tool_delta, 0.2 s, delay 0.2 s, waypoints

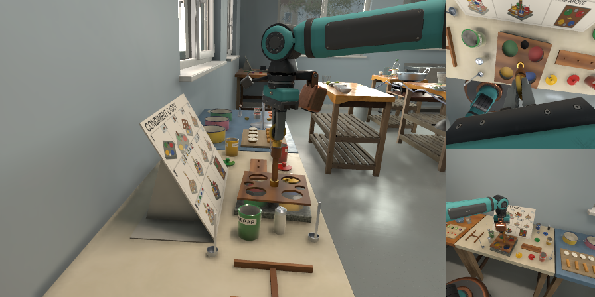R 142 211 775, 0 100 0, -27 0 96, 7. Camera 408, 0 31 95, 100 -1 0

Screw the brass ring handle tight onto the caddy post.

R500500500500500569493
